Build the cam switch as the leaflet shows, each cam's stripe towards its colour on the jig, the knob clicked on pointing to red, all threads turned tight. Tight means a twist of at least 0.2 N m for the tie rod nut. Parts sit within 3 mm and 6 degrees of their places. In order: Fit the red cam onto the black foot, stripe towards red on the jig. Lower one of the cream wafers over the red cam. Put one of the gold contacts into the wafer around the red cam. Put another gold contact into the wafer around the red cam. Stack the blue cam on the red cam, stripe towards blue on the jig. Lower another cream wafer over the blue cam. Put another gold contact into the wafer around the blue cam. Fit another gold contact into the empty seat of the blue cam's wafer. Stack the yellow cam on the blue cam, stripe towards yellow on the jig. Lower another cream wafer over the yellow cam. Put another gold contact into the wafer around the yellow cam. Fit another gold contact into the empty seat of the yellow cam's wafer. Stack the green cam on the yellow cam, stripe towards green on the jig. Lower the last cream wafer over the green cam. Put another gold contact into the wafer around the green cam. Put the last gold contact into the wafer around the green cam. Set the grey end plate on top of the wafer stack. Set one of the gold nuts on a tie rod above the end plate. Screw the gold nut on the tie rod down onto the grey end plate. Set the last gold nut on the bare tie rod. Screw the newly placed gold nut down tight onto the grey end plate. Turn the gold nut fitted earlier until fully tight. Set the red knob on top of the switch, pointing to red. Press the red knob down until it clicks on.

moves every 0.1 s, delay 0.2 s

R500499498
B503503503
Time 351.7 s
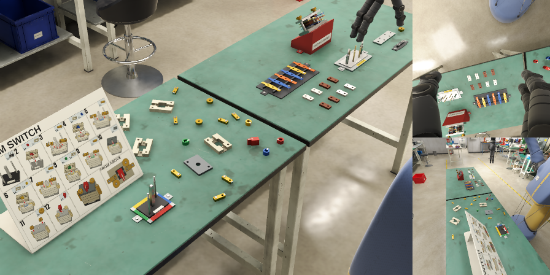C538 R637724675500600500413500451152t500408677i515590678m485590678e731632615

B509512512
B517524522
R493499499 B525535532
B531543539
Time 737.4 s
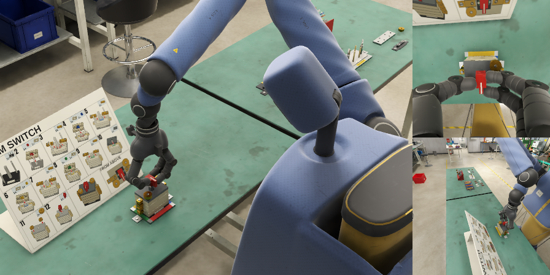C538 R460782558500600499574500567010t500482658i515516660m485514659e535648624

Rt500507497i500491496
hold
R500499499501500500500
R499501498503500501500
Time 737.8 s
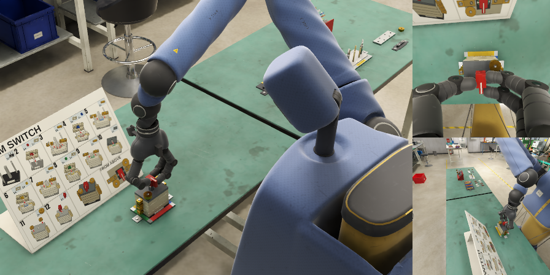C538 R460783558500600499574500567010t500481658i515515660m485514659e535649624

R499503498504500501500
R499504498
R500505498502500500500
R500505499501500500500
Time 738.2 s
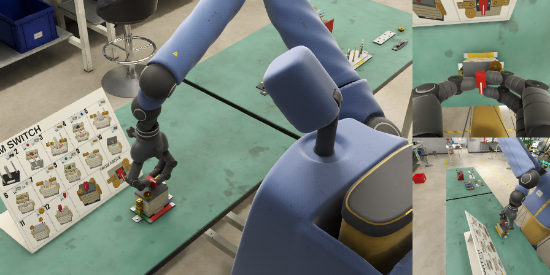C538 R460784558499600503574499567010t500481658i515515660m485514659e533648622

R500505499
R500505499
R500505499
hold
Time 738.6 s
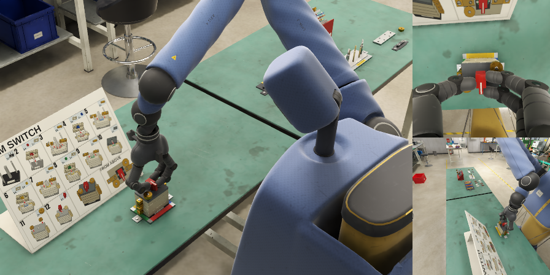C538 R460786558499600504574498567010t500481658i515515660m485513659e531649621

R500499498
hold
R499499499
hold
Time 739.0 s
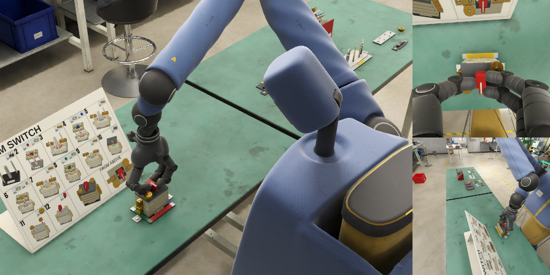C538 R460787558499600504574498567010t500481658i515515660m485513659e530650622

hold
hold
Rt500506498i500494497m500496499
Rt500502499i500498499m500499500
Rt500499500i500501500m500501500
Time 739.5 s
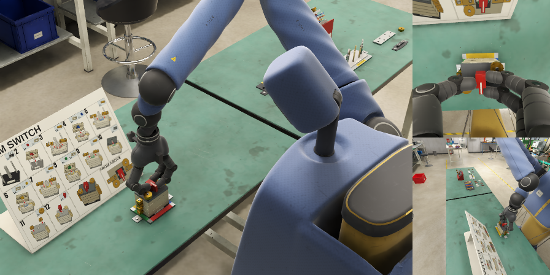C538 R460787558499600504574498567010t500481658i515515660m485513659e530650622

Rt500498500i500502500m500502500
Rt500497500i500503500m500503500
Rt500496500i500504500m500504500
Rt500495499i500506500m500506500
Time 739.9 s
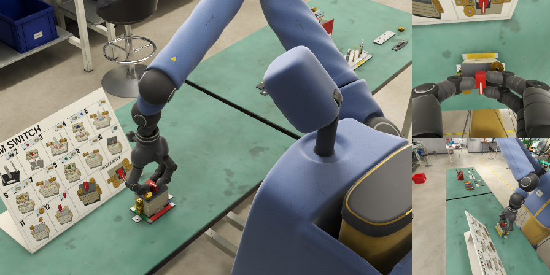C538 R460787558499600504574498567014t500479659i515517660m485515659e530650622

Ri500507500
Ri500506501
Rm500502501
Ri500503501
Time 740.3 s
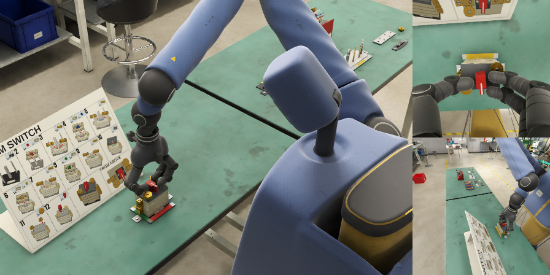C538 R460787558499600504574498567024t500475658i515522659m485521659e530650622

R500498498t500499501
R500497498i500502501
R500493498t500499501i500500501
R500489498t500502500i500498500
R500488499i500497500
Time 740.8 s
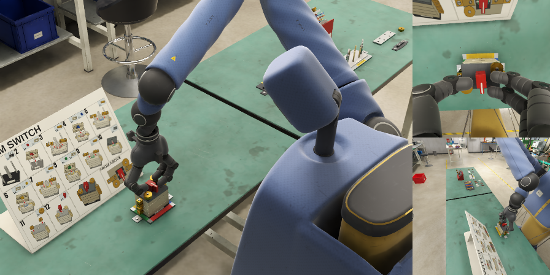C538 R460786558499600504574498567027t500474658i515525660m485522660e531649622

R501490500
R503494503499500500500t500501500
R505498507498500500500
R507500510497500499500
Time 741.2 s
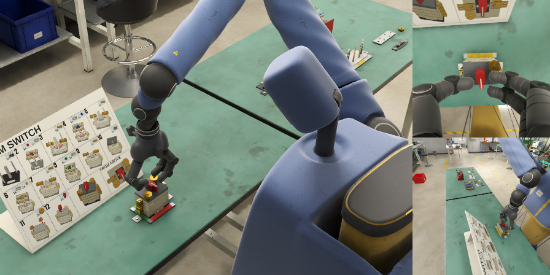C538 R460782559499600504574498567024t500476658i515522660m485522660e533647621

R507501510497500499500
R504500505
hold
hold
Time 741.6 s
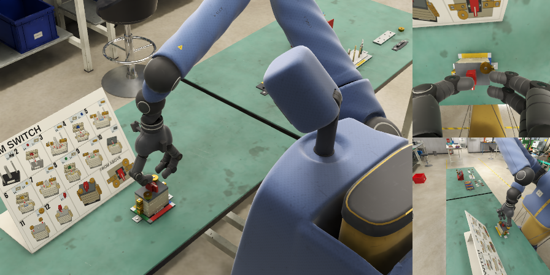C538 R463783563500600499574500567023t500476658i515522660m485522660e538649627

hold
R501503499
R501506499501500500500
R501507498
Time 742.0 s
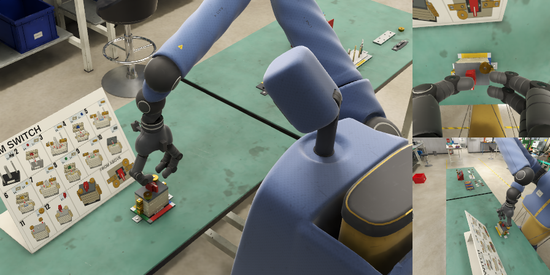C538 R463782563500600500574500567023t500476658i515522660m485522660e539649627

R500505498
R501506498
R501508499
R501509499t500498504
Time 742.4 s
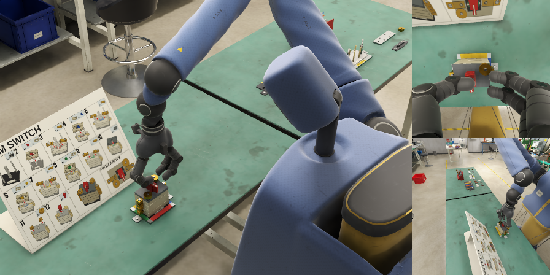C538 R463785563500600500574500567022t500478656i515522660m485522660e538650627

R502510500e495503499
R502511500t500497506
R502511500t500496507
Rt500495508
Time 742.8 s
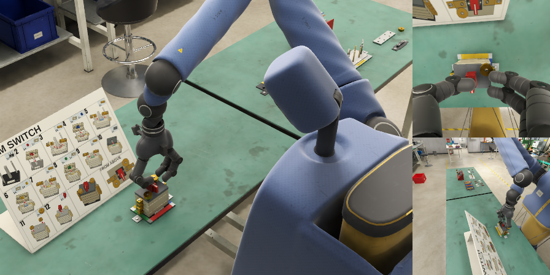C538 R463785562499600499574501567021t500479654i515522660m485522660e538651628

Rt500494509
R503511500t500494510
Rt500493510
R503510500t500487511i500505500m500505500
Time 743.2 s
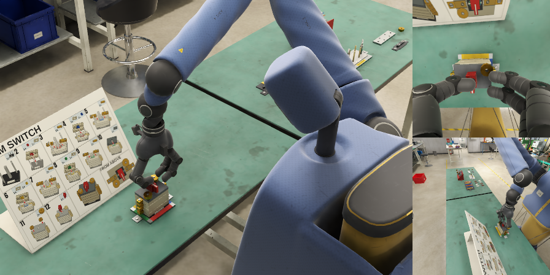C538 R463785562498600499574502567020t500479654i515522660m485522660e538651628

R503501500t500478511i500511500m500511500
R502491500t500475511
R500484498t500475509
R500481496t500483504
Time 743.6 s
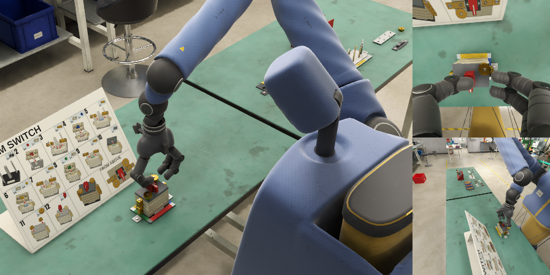C538 R464784563499600499574502567034t500472660i515529660m485529660e539650628

R503482494t500502497
R508484493t500511494
R516479488t500512494e513486495
R521471483t500508496e519481494
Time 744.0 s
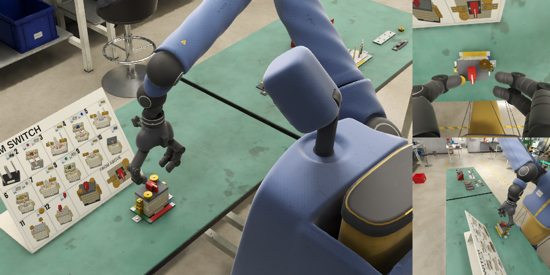C538 R464777562500600500574500567055t500455664i515533660m485533660e541646626

R522465482e523480494
R518465484t500501499e522483494
R512473489
R505482494
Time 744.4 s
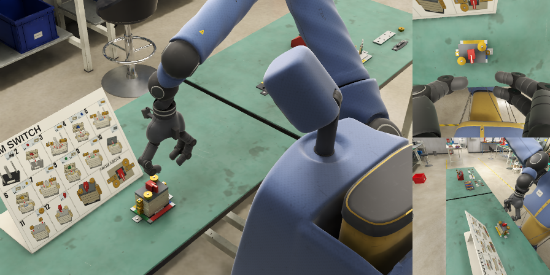C538 R473765556499600501574500567045t500465659i515533660m485533660e549638623

R501491497
hold
hold
hold
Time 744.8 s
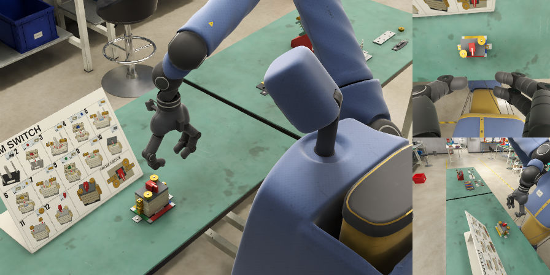C538 R475758553500600500574500567045t500465659i515533660m485533660e554634621

hold
hold
hold
hold
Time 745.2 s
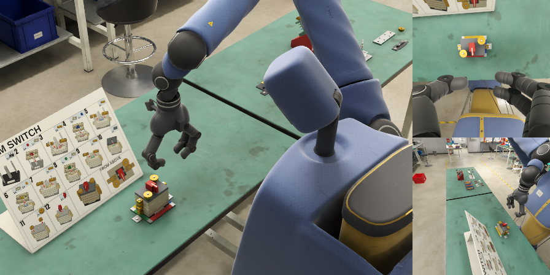C538 R475758553500600500574500567045t500465659i515533660m485533660e554634621

hold
hold
hold
hold
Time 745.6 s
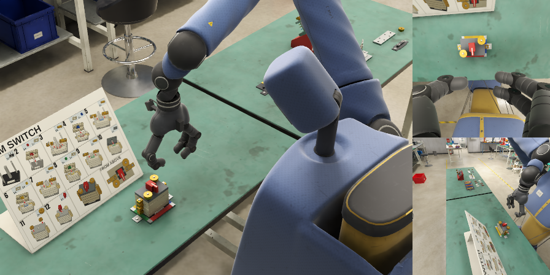C538 R475758553500600500574500567045t500465659i515533660m485533660e554634621

done
